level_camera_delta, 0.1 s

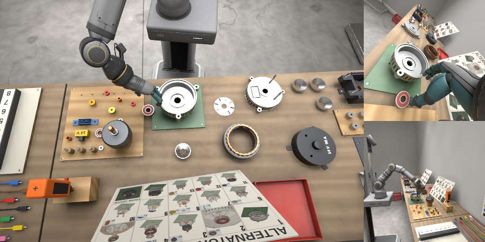R -104 567 292, 1 100 0, 93 0 -38, 61, tips 13 3 105, 17 76 106, 3 76 106. Base. Camera 674, 1 94 35, 100 -1 0

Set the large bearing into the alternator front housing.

R485540496499508500502t500499500i500501500m500501500 B500500500
